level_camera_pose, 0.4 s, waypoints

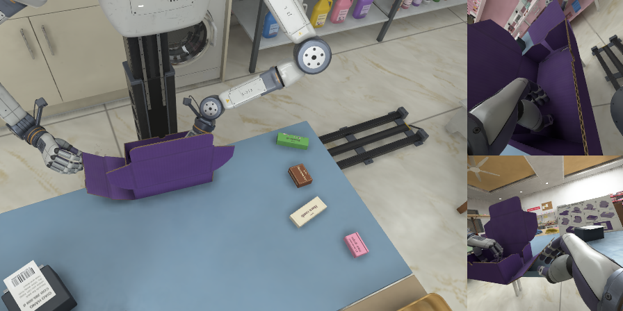R -374 972 645, 89 45 -7, 18 -48 -86, 10, tips 15 34 124, 21 60 125, 4 59 125, -12 60 122, -28 61 109. L -60 1017 668, 7 99 -14, 72 5 69, 26, tips 15 -26 124, 21 -67 126, 4 -67 126, -12 -68 121, -28 -70 109. Base. Camera 1856, 7 81 57, 100 -9 0
R406743411589545493518452414010t500500500i500500500m500500500r500500500l500500500 L485754417507599486572505569026t500500500i500500500m500500500r500500500l500500500 B500500500

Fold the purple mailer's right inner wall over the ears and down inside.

R412737409585553505546431444026t500493500i499512499m500507500r500506500l500507500 L485756417506599486572505570026t507500501l500499500
